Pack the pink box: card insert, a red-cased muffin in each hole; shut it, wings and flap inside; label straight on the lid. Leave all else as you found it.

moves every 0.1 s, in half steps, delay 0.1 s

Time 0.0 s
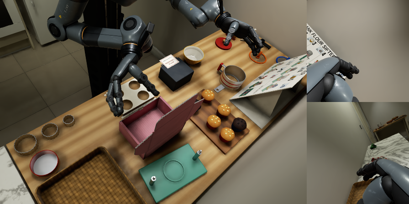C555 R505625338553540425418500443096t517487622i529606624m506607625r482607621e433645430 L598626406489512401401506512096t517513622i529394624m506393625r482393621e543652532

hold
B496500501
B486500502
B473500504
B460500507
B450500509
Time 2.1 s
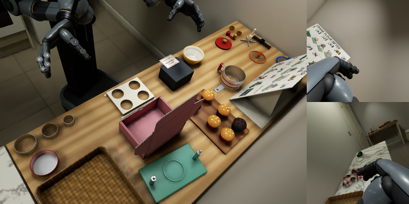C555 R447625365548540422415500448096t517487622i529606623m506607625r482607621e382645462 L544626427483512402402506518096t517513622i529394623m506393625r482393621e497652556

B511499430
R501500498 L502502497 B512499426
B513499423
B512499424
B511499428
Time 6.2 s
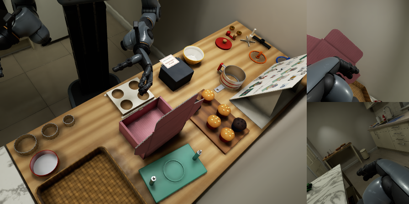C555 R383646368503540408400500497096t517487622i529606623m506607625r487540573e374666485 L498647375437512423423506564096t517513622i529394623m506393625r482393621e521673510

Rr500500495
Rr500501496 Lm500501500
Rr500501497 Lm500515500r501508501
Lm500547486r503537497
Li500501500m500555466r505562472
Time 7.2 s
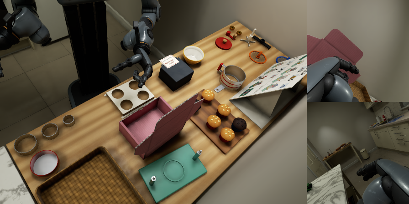C555 R383646368503540408400500497096t517487622i529606623m506607625r487540567e374666485 L498647375437512423423506564071t517513622i529395624m506456576r487460569e521673510

L502502501
L508508498504498501500r500500499
L521522497512498500500
L535536497519496500500e546484499
L554548497527492499500e562476500
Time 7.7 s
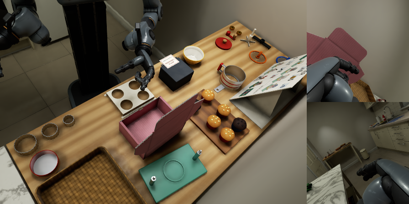C555 R383646368503540408400500497096t517487622i529606623m506607625r487540567e374666485 L503652374438517423422501563071t517513622i529395624m506457575r487460567e526671510

L572556499533488498500e575468499
L592560503538482496500e585456498
L612560509542476494500e590444497
L629552518543472492500e592432498
L642542528544468491500e591422500
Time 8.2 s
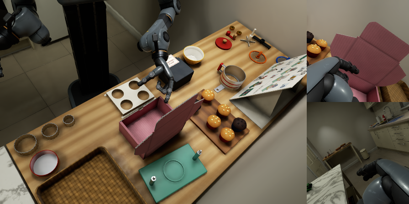C555 R383646368503540408400500497096t517487622i529606623m506607625r487540567e374666486 L530669377454546424412484545071t517513622i529395624m506457575r487460567e549658510

L650526538544462488500e584414500
L651506547540460486500e572410499
L645490552536460485500e562410505
L633478556530460486500e550414504
L614470556525462488500e537424505
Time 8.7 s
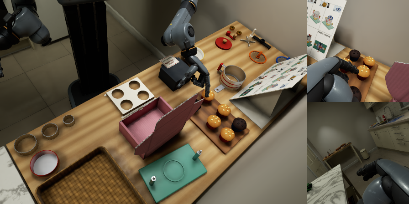C555 R383646368503540408400500497096t517487622i529606623m506607625r487540567e374667485 L574669392490576436401487500071t517513622i529395624m506457575r487460567e567635512

L593466551519468489500e526436505
L566472541515476491500e517452504
L542480527510484495500e509472501
L518490512505492496500e504488498
Le502494497
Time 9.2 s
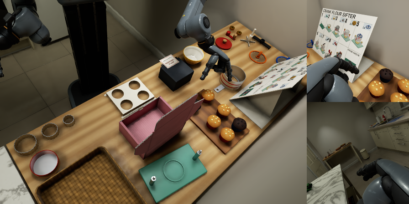C555 R383646368503540408400500497096t517487622i529606623m506607625r487540567e374666485 L588664400504582443402493483071t517513622i529395624m506457575r487460567e571623513

hold
hold
R502500501 L500500500
R509504497499498497500
R521508490503494492500e502506487
R540512483503490488500e504510476
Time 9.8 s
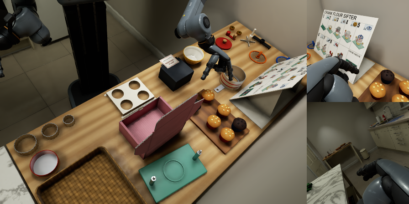C555 R385647368504540408400501496096t517487622i529606623m506607625r487540567e374667484 L588664400505582443402494483071t517513622i529395624m506457575r487460567e571623513

R559516476504486483500e508514467
R576518471506482480500e511516457
R597518468508476477500e515518448
R618516470509472475500e519518438
R637514473510468473500e522518430
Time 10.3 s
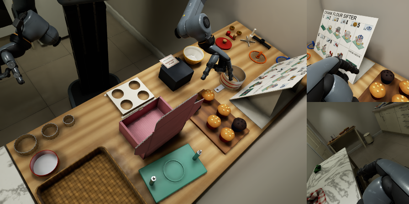C555 R406651361527542413404520480096t517487622i529606623m506607625r487540567e378672471 L588664400505582443402494483071t517513622i529395624m506457575r487460567e571623513

R655508479512462474500e526514424
R671504490515456477500e530510414
R683498505516450479500e534506408
R690492524517446485500e538500405
R691488541517444492500e541490400
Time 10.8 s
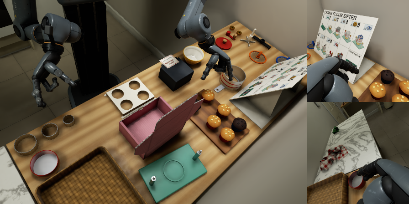C555 R452653360565542437424543451096t517487622i529606623m506607625r487540567e387674448 L588664400505582443402494483071t517513622i529395624m506457575r487460567e571623513

R686488560517442499500e545480398
R674492578514442507500e548472398
R656498590513442513500e549464400
R636506596510444521500e549454403
R611516597507446529500e551444407
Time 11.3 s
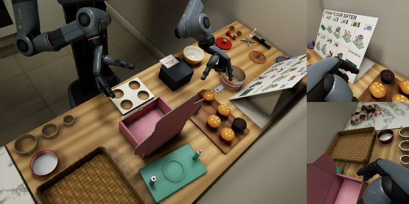C555 R502652383583555487457548423096t517487622i529606623m506607625r487540567e401665421 L588664400505582443402494483071t517513622i529395624m506457575r487460567e571623513

R583526593503452535500e550438413
R559532582500458540500e548432419
R537538567498464544500e547426428
R519540551494470546500e543422438
R502540533491476547500e541420445
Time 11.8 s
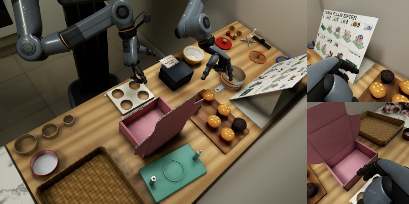C555 R516661403560580511471535411096t517487622i529606623m506607625r487540567e415647401 L588664400505582443402494483071t517513622i529395624m506457575r487460567e571623513

R487536516489482546500e535422454
R478532500487486542500e531426463
R474524488486492539500e528428468
R472516481488496537500e524434475
R470510476488498533500e524438482
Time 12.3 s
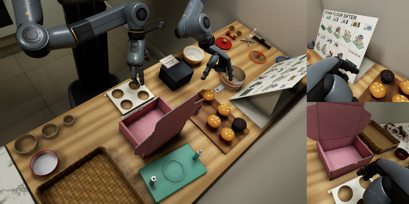C555 R510671404523597506473512405096t517487622i529606623m506607625r487540567e423627391 L588664400504582443402494483071t517513622i529395624m506457575r487460567e571623513

R473504475487500527500e516448487
R476500475490502522500e514456490
R480500480493502517500e512464493
R484498485494502513500e508474496
R490498489495502508500e504484498
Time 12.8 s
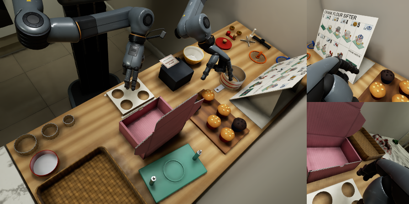C555 R503672398501600497471497404096t517487622i529606623m506607625r487540567e427616389 L588664400504582443402494483071t517513622i529395624m506457575r487460567e571623513

hold
hold
hold
R501526503t500501500i500499500m500499500e506488499
R501552503t500506502i499494501m500493500e514476500
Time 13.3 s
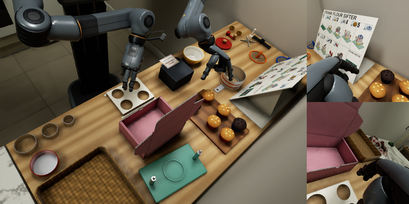C555 R502674397498600495471495405096t517487622i529606624m506607625r487540567e428614389 L588664400504582443402494483071t517513622i529395624m506457575r487460567e571623513

R500564500t500512502i499489501m500488500e519480503
R501562498t500514502i499487501m500488500e513502506
R498556499t500510500i499495500m500495500e507520507
R498546499t500502499i500496500m500495500e501522506
R499526502i500501500m500499500e502512504
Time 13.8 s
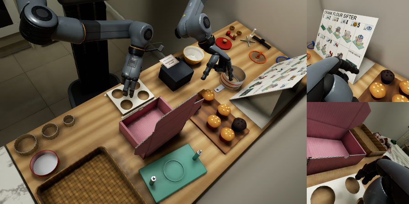C555 R502690397498600495471495405075t517502624i528593625m506594625r487540567e431615390 L588664400504582443402494483071t517513622i529395624m506457575r487460567e571623513

R500508500t500505500i500495500m500495500r500500499
Rt500501500i500499500m500498500r500501500
Rt500507500i500497500m500497500r500500499
R497502501t500499500i500501500m500501500r500500501
R497520498t500498500m500501500
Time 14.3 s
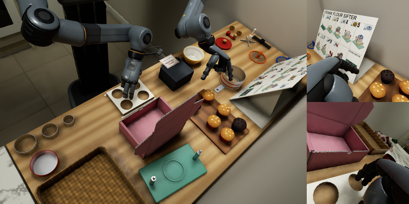C555 R502691397498600495471495405068t517506624i527590625m506590625r487540566e431615390 L588664400504582443402494483071t517513622i529395624m506457575r487460567e571623513

R493538496500498500500m500501500
R495542497
R498536499
R500520500r500500499
hold
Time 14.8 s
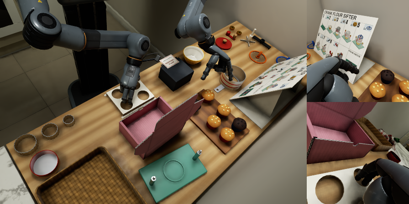C555 R501700396498600495472495404072t517503624i528591625m506591625r487540567e431620392 L588664400504582443402494483071t517513622i529395624m506457575r487460567e571623513

hold
Rt500503500i500498500m500497500
Rt500508500i499492500m500492500
Rt500512500i499489500m500488500
Rt500502500i500498500m500497500
Rt500504500i500499500m500498500r500500499
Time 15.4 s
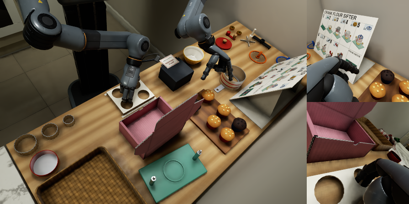C555 R501700396498600495472495404056t517510624i527584625m506583625r487540566e431620392 L588664400504582443402494483071t517513622i529395624m506457575r487460567e571623513

Rt499500500i500498500m500498500r500500501
Rt500503500i500495500m500495500r500500501
Rt500504500
Rt500501500i500500499m500499500
Rt500504500i500499500r500500498
Rr500500497
Ri500498500m500498499
Rt500504500i500497500r500500497
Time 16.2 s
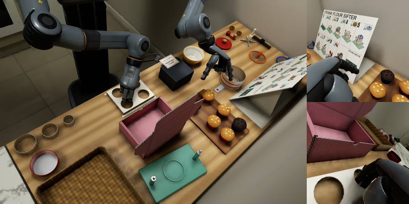C555 R501700396498600495472495404051t517513624i527581625m506580625r487540565e431620392 L588664400504582443402494483071t517513622i529395624m506457575r487460567e571623513

Rm500497500
Rm500498500r500501498
R500494500
R500468500
R500440500e492468487
R499424502e494458487
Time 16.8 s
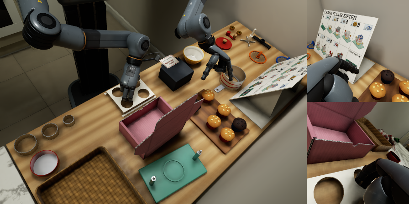C555 R501693396499600495472495404050t516513624i527580625m506579625r487541562e430617390 L588664400504582443402493483071t517513622i529395624m506457575r487460567e571623513

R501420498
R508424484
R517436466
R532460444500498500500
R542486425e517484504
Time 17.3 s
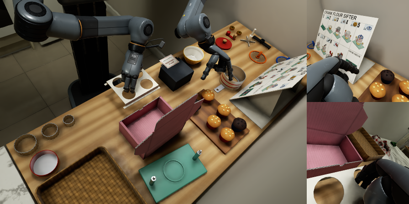C555 R505676389499600495472495404046t517516624i526578625m506578624r487541562e429608388 L588664400505582443402494483071t517513622i529395624m506457575r487460567e571623513

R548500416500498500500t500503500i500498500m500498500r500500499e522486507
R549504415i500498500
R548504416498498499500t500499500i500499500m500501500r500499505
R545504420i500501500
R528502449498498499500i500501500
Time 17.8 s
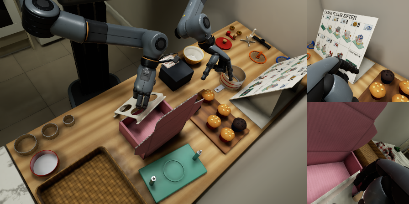C555 R516676369498600495473495404043t517517624i526577625m506577624r487540564e437607391 L588664400505582443402494483071t517513622i529395624m506457575r487460567e571623513

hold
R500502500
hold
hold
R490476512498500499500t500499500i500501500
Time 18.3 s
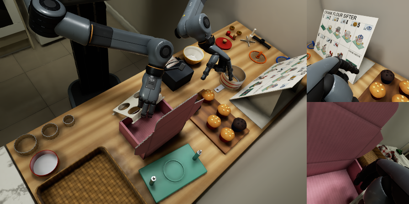C555 R519676365498600494474494404045t517516624i526577625m506578624r487540567e438608392 L588664400505582443402494483071t517513622i529395624m506457575r487460567e571623513

R477456528494498494500t500494500i501506500m500506500
R464470544482494483500t500491500i501509500m500509500
R453500558470492473500
R449522563466490468500e444516483
R451530561466490468500e459520490
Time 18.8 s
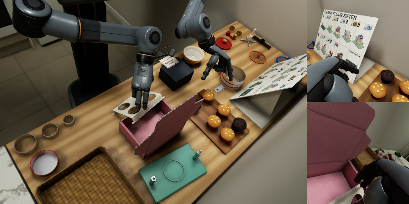C555 R511671374514597479477483404062t516508624i527586625m506586624r487540567e424607386 L588664400504582443402494483071t517513622i529395624m506457575r487460567e571623513

R454538559466490468500e473530497
R462542551468490469500e479550503
R482544527478494479500e485562509
R502544501490496489500e492556512
R507530493e496536509
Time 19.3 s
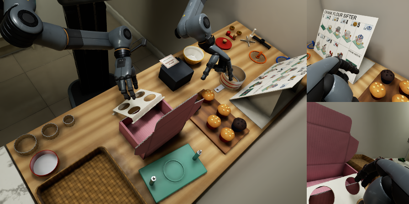C555 R503682385540582458477464410063t516507624i527586625m506587624r487540567e419619387 L588664400505582443402494483071t517513622i529395624m506457575r487460567e571623513

R504512498498500499500e499516504
hold
hold
R505514496e498518506
R511526490e497536512
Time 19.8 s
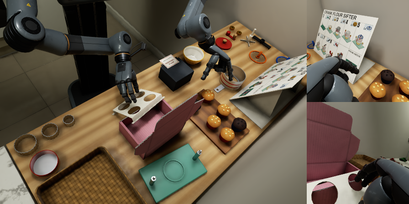C555 R504684384540581457477463410063t516507624i527586625m506587624r487540567e419622388 L588664400504582443402494483071t517513622i529395624m506457575r487460567e571623513

R512528489e497536512
R511520490498500499500e498528511
R508518491e499524509
R505516492e497520508
R503510495
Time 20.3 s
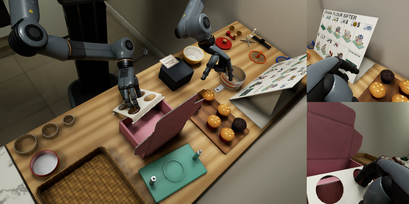C555 R507690381540581456477463410064t516507624i527587625m506587624r487540567e418630391 L588664400504582443402494483071t517513622i529395624m506457575r487460567e571623513

hold
Ri500499500
Rt500502500i500501500
Rt500504500
Rt500509500
Rt500502500i500498500m500498500r500500499
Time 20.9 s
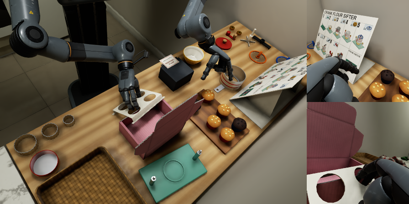C555 R507691381540581456477463410062t516509624i527588625m506588624r487540567e418630391 L588664400504582443402494483071t517513622i529395624m506457575r487460567e571623513

Ri500497500r500500497
Rt501500500i500495500m500495500
Rr500500497
Rt500502500i500497500r500500497
Rt500503500i500497500m500497500
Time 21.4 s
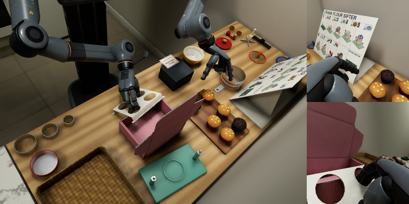C555 R507691381540581456477463410055t517512624i527584625m506583624r487540563e418630391 L588664400504582443402494483071t517513622i529395624m506457575r487460567e571623513

Ri500497500r500501498
Rt500503500i500497500m500497500
Rt500503500i500497500m500497500
hold
Rt500504500i500497500m500497500
Rt500504499
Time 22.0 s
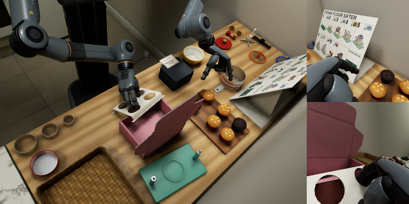C555 R507691381540581456477463410048t517515624i527580625m506580624r487541561e418630391 L588664400504582443402494483071t517513622i529395624m506457575r487460567e571623513

Ri500497500
Rt500504500i500497500m500498500
R501496498502500501500t500504500
R503476495510502511500i500497500m500498500
R504454491520504520500
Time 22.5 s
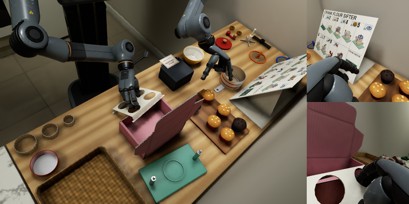C555 R508689381537583459477465409046t517516624i526579625m506578625r487541561e418629391 L588664400504582443402494483071t517513622i529395624m506457575r487460567e571623513

R508450484524506525500
R511458479524506525500
R516462475525506524500t501503500e522464493
R520466470525506524500r500500501
R526472460523506523500t501502500i500498500
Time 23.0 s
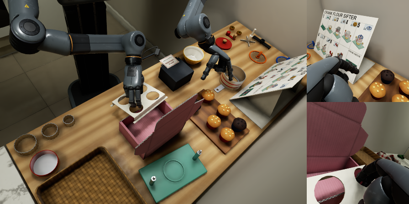C555 R510678375515596478478481404046t517516624i526579625m506578625r487541561e422620389 L588664400505582443402494483071t517513622i529395624m506457575r487460567e571623513

R532482451522506521500m500499500r500500502
R537494443518506517500
R541504438512506510500
R539508440508506505500t500502500
R533508445505504503500r500499501e550490523
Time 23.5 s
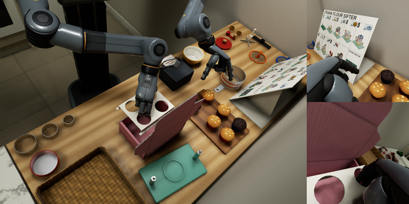C555 R519677362500600492475493403046t517516624i526579625m506578625r487541563e436618393 L588664400505582443402494483071t517513622i529395624m506457575r487460567e571623513

R519504467501502503500
hold
R500500500498500499500t500503499
R498500499
R499502497
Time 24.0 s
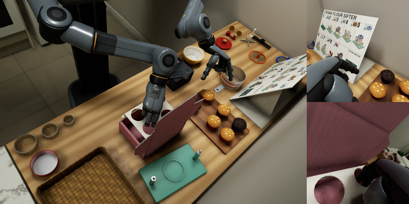C555 R523678356498600494474494404046t517515624i526579625m506578625r487540564e440616395 L588664400505582443402494483071t517513622i529395624m506457575r487460567e571623513

R505506492499500497500t500504500r500501499
R509510487499500494500
R507514490t500504500m500498499
R501516496r500500499
R500522500t500503500m500499500
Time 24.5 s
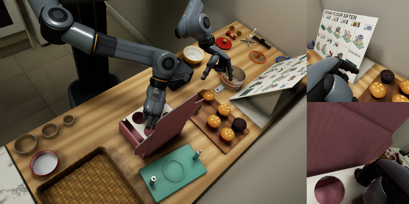C555 R524681354501600494474494404045t517516624i526579625m506577624r487541563e441618396 L588664400504582443402494483071t517513622i529395624m506457575r487460567e571623513

R499528502t500502500
R499538502r500500501
R500548500
R499552502
R499550502
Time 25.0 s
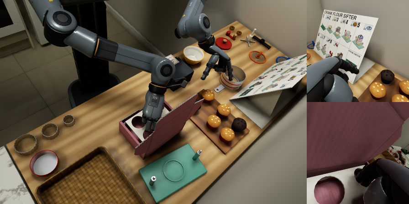C555 R524692354501600494474494404046t517516624i526579625m506578625r487541563e443624400 L588664400504582443402494483071t517513622i529395624m506457575r487460567e571623513

R497542501
R499530502t501502500r500500501
R500518500
R500512500t500501500i500499500
Rm500500499
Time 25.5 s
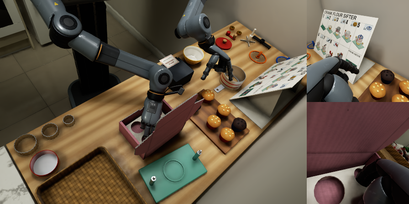C555 R524700355501600494474494404046t517515624i526579625m506578625r487541564e445627403 L588664400505582443402494483071t517513622i529395624m506457575r487460567e571623513

Rt499500500i500501500m500501500r500500499
Rt500499500i500502500m500502500
Rt500498500i500502500m500502500
R500500500t500497500i500503500m500503500
Rt500494500i501505500m500506500r500500501
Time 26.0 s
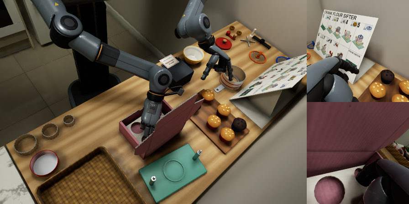C555 R524700355501600494474494404050t516514624i527581625m506580625r487541563e445627403 L588664400504582443402494483071t517513622i529395624m506457575r487460567e571623513

Rt500492500i501507500m500508500r500500502
Rr500499503
hold
hold
Rr500500501
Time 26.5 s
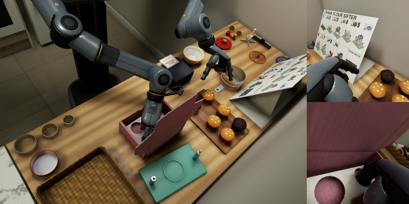C555 R524700355501600494474494404066t516505624i527588625m506588625r487540566e445627403 L588664400504582443402494483071t517513622i529395624m506457575r487460567e571623513

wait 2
R500466500e494478484
R500434500e487462472
R498418499e484460470
R497418501e483464475 L499504502t500497501i499508502
R494416498501500498500e477462473 L500526500t500492502i499510502
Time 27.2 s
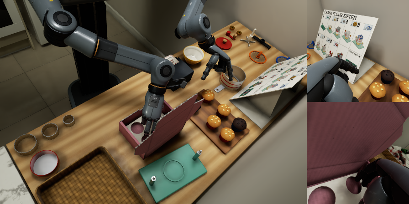C555 R524684354501600493474494404066t516505624i527588625m506588625r487540567e441619397 L588664400504582443402494483069t517512622i529397624m506457575r487460567e571623513

R484420495501498496500t500502500i500499500m500497500 L500552500t500488502i499508501
R456428483500496486500t500508500i499493500m500492500 L500566500t500492501i500505500
R425440472498492477500t500512500i499490500m500488500 L498564499t500496500i500504500
R400450466498488470500t500511500i499490500m500494500e346488454 L496554499t500497500i500504500
R388456463499488466500t500503500i500496500m500495500e329488472 L496544499t500497500
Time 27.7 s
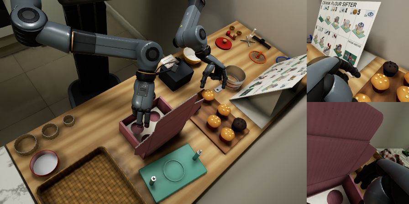C555 R507665348521598493480497402045t516517624i526578625m506578625r487540567e416613385 L588681400504582443402494483052t517500624i528408625m506457575r487460567e569630512

R388460463500488464500t500502500i500496500m500497500e330488494 L497524501t500497500i500503500
R391462462499486466500m500498500e334488516 Lt500487500i499513500m500500498r500500498
R393462463497486465500t501504499i500496499m500498499r500500498e341484535 L502500501t499500500i500501500m500499500r500499500
R393464463497488465500t501500500i500499500m500499500r500500501e357472547 Lt499502500i500497500m500500501r500500501
R389464461499488466500t500501500r500500501 Lr500500501
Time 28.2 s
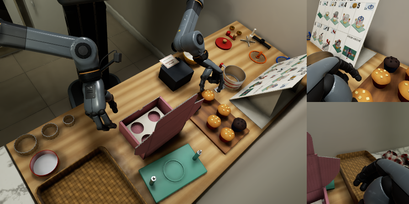C555 R482655339549587495490500400039t517519623i526574625m506575624r487540566e372609390 L588683400504582443402494483045t516496624i527413625m506456574r487459566e568632512

R389462461499488466500i500501500r500500501
R399464465498488467500
R413468469498488470500
R448480480499492483500m500501500
hold
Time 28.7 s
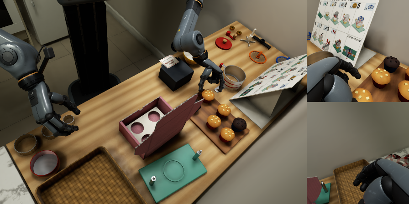C555 R458646331571571500501500400040t517519624i526575625m506575625r487540567e350599405 L587683400505582443402494483048t516498624i527410625m506456575r487460567e568632512

hold
hold
R500500500
hold
R497500501
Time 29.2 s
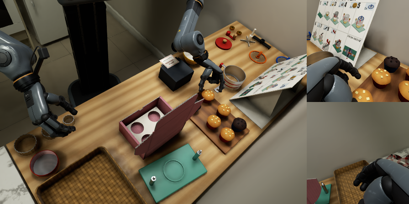C555 R459646331570571500501500400040t517519624i526575625m506575625r487540567e350599405 L588683400505582443402494483048t516498624i527410625m506456575r487460567e568632512

L499498502
R500500500
hold
L500500500
hold
L500508500
L500524500
